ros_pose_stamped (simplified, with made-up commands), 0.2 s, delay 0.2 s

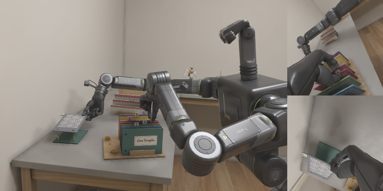R 728 -275 82, 49 84 -22, -6 -22 -97, 0, tips 15 41 124, 25 52 126, 6 52 125, -10 43 56, -22 41 51. L 434 -64 140, 1 -16 -99, -3 99 -16, 13, tips 15 -33 124, 23 -60 126, 6 -60 125, -10 -40 66, -21 -39 60. Base. Camera 633 942 477, -15 -96 -23, -99 15 4
right_pose: {position: {x: 0.7277, y: -0.2747, z: 0.0816}, orientation: {x: -0.759, y: 0.182, z: -0.179, w: 0.598}}
right_gripper: {position: 0.0000}
right_thumb: {thumb_x: 0.0152, thumb_y: 0.0407, thumb_z: 0.1239}
right_index: {index_x: 0.0247, index_y: 0.0517, index_z: 0.1260}
right_middle: {middle_x: 0.0062, middle_y: 0.0520, middle_z: 0.1247}
right_ring: {ring_x: -0.0099, ring_y: 0.0430, ring_z: 0.0557}
right_little: {little_x: -0.0217, little_y: 0.0413, little_z: 0.0510}
left_pose: {position: {x: 0.4338, y: -0.0636, z: 0.1402}, orientation: {x: -0.013, y: 0.997, z: -0.081, w: 0.004}}
left_gripper: {position: 0.0125}
left_thumb: {thumb_x: 0.0150, thumb_y: -0.0327, thumb_z: 0.1241}
left_index: {index_x: 0.0231, index_y: -0.0604, index_z: 0.1258}
left_middle: {middle_x: 0.0060, middle_y: -0.0600, middle_z: 0.1247}
left_ring: {ring_x: -0.0097, ring_y: -0.0398, ring_z: 0.0658}
left_little: {little_x: -0.0211, little_y: -0.0387, little_z: 0.0598}
base: {forward: 0.0000, left: 0.0000, turn_left: 0.000}

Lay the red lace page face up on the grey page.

right_pose: {position: {x: 0.7276, y: -0.2781, z: 0.0723}, orientation: {x: -0.762, y: 0.184, z: -0.172, w: 0.596}}
right_thumb: {thumb_x: 0.0224, thumb_y: 0.0824, thumb_z: 0.0970}
right_index: {index_x: 0.0157, index_y: 0.0247, index_z: 0.1110}
right_middle: {middle_x: 0.0042, middle_y: 0.0330, middle_z: 0.1127}
right_ring: {ring_x: -0.0100, ring_y: 0.0433, ring_z: 0.0555}
right_little: {little_x: -0.0213, little_y: 0.0413, little_z: 0.0510}
left_pose: {position: {x: 0.4340, y: -0.0641, z: 0.1232}, orientation: {x: -0.013, y: 0.997, z: -0.080, w: -0.001}}
left_gripper: {position: 0.0129}
left_thumb: {thumb_x: 0.0147, thumb_y: -0.0325, thumb_z: 0.1241}
left_ring: {ring_x: -0.0097, ring_y: -0.0398, ring_z: 0.0657}
left_little: {little_x: -0.0209, little_y: -0.0387, little_z: 0.0598}
